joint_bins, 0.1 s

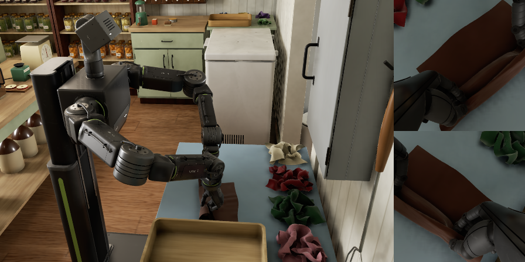R joints 88 47 -112 97 90 -60 47, 463 -190 802, -59 9 -80, 80 11 -58, 3, tips 14 31 104, 20 46 104, 6 47 104, -8 36 47, -18 35 43. L joints 84 12 -109 86 88 -64 85, 439 -47 791, -61 -18 -77, -77 -8 63, 0, tips 13 -38 102, 19 -48 105, 5 -46 104, -9 -36 47, -18 -35 43. Torso joints 677. Base. Camera 596 -1253 1675, -13 87 -47, 99 13 -3

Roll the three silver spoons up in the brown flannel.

128 121 127 116 138 120 121 0 128 128 128 128 128 128 128 128 128 128 128 128 128 128 128 127 126 128 119 139 125 118 0 128 128 128 128 128 128 128 128 128 128 128 128 128 128 128 128 128 128 128
